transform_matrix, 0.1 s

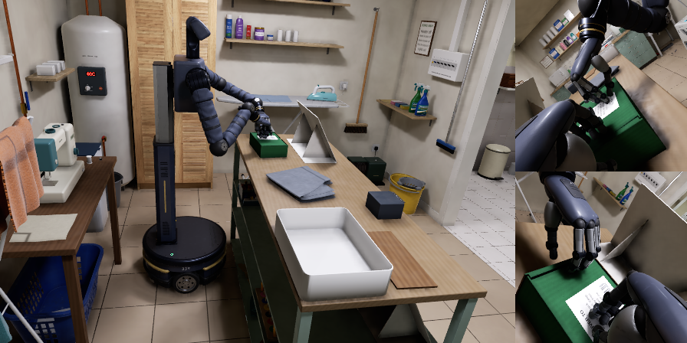R 455 -17 89, 12 6 -99, 89 44 14, 4, tips 10 30 120, 23 49 125, 4 50 125, -12 51 122, -27 83 111. L 471 101 77, 3 -40 -92, -7 91 -40, 37, tips 15 -21 125, 21 -74 126, 4 -73 124, -12 -73 122, -28 -75 109. Base. Camera -24 -2086 769, 20 90 -40, 98 -19 7
right matrix: -0.449 0.886 0.120 0.455 0.894 0.444 0.065 -0.017 0.004 0.136 -0.991 0.089; gripper: 0.004; thumb: 0.010 0.030 0.120; index: 0.023 0.049 0.125; middle: 0.004 0.050 0.125; ring: -0.012 0.051 0.122; little: -0.027 0.083 0.111
left matrix: -0.997 -0.074 0.031 0.471 -0.081 0.914 -0.399 0.101 0.001 -0.400 -0.917 0.077; gripper: 0.037; thumb: 0.015 -0.021 0.125; index: 0.021 -0.074 0.126; middle: 0.004 -0.073 0.124; ring: -0.012 -0.073 0.122; little: -0.028 -0.075 0.109
base: 0.000 0.000 0.000

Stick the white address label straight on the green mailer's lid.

right matrix: -0.448 0.886 0.118 0.473 0.894 0.443 0.063 -0.016 0.004 0.134 -0.991 0.083; gripper: 0.002; thumb: 0.013 0.034 0.121; index: 0.022 0.046 0.124; middle: 0.004 0.048 0.124; ring: -0.012 0.052 0.122; little: -0.027 0.077 0.109
left matrix: -0.997 -0.076 0.025 0.470 -0.080 0.921 -0.380 0.101 0.006 -0.381 -0.924 0.067; gripper: 0.036; thumb: 0.015 -0.021 0.124; index: 0.020 -0.072 0.125; middle: 0.004 -0.072 0.125
base: 0.000 0.000 -0.001
